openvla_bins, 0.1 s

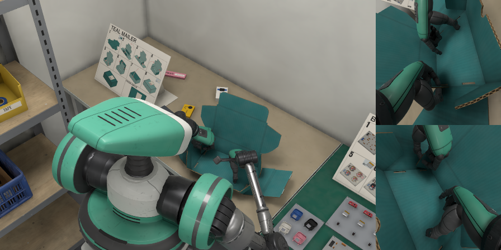R 183 183 1612, -2 71 71, -7 -71 71, 62, tips 15 -7 123, 15 97 126, 6 43 74, -10 40 66, -21 39 60. L 67 101 1664, -5 48 87, -100 -7 -1, 0, tips 14 -33 109, 20 -47 106, 7 -45 62, -10 -43 54, -22 -42 51. Base. Camera 1269, 0 -72 -70

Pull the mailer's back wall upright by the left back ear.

129 123 123 128 129 129 159 128 128 128 128 128 128 128 128 128 128 128 128 128 128 128 128 128 128 128 128 128 0 128 128 128 128 128 128 128 128 128 128 128 128 128 128 128 128 128 128
